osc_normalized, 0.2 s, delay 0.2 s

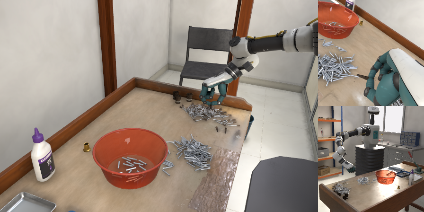R 346 -578 121, 0 31 -95, 94 33 11, 0, tips 18 37 106, 20 52 108, 6 44 68, -10 41 60, -21 40 54. Camera 179 319 600, 34 -81 -48, -92 -40 3

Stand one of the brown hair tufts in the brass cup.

[0.230, 0.178, 0.226, -0.112, -0.128, 0.261, 0.99, 0.000, 0.000, 0.000, 0.000, 0.000, 0.000, 0.000, 0.000, 0.000, 0.000, 0.000, 0.000, 0.000, 0.000, 0.000]
